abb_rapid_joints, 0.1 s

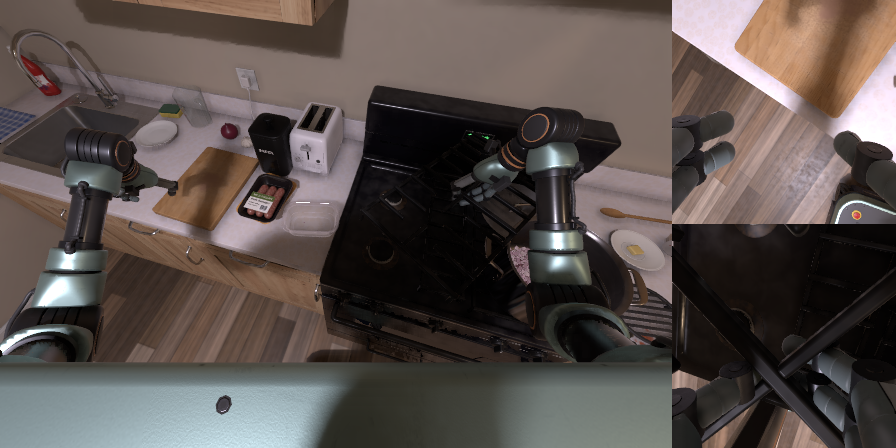R joints 27 27 97 43 -115 102, 539 -326 1169, 11 23 -97, -1 -97 -23, 4, tips 0 -16 143, 12 7 146, -12 3 144. L joints 20 37 97 22 -97 102, 563 483 1158, 32 27 -91, 24 -95 -19, 66, tips 0 42 142, 12 -40 142, -12 -41 143. Torso joints 941. Base. Head 0 57. Camera 129 -4 1689, 54 0 -84, 0 -100 0
T_ROB_R: MoveAbsJ [27.2,26.5,96.8,42.6,-115.1,102.0], vmax, fine, tool0;
T_ROB_R: g_MoveTo 4.0;
T_ROB_R: Set_thumb [0.0,-15.9,143.2];
T_ROB_R: Set_index [11.5,7.1,145.8];
T_ROB_R: Set_middle [-11.5,3.1,143.8];
T_ROB_L: MoveAbsJ [20.0,36.7,96.9,21.5,-97.0,101.9], vmax, fine, tool0;
T_ROB_L: g_MoveTo 65.7;
T_ROB_L: Set_thumb [0.0,42.2,141.6];
T_ROB_L: Set_index [11.5,-40.3,142.3];
T_ROB_L: Set_middle [-11.5,-40.8,142.6];
Set_torso [941.4];
Set_base [0.0,0.0,0.0];
Set_head [0.0,57.2];

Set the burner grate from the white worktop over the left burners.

T_ROB_R: MoveAbsJ [27.7,25.6,98.2,41.0,-116.8,102.1], vmax, fine, tool0;
T_ROB_R: g_MoveTo 0.0;
T_ROB_R: Set_thumb [0.0,6.3,130.5];
T_ROB_R: Set_index [11.5,-14.5,134.1];
T_ROB_R: Set_middle [-11.5,-15.9,133.4];
T_ROB_L: MoveAbsJ [19.2,37.4,97.8,22.2,-96.9,102.5], vmax, fine, tool0;
T_ROB_L: g_MoveTo 66.0;
T_ROB_L: Set_thumb [0.0,42.5,141.6];
T_ROB_L: Set_index [11.5,-40.1,142.7];
T_ROB_L: Set_middle [-11.5,-41.0,142.5];
Set_torso [942.3];
Set_base [0.2,0.1,0.0];
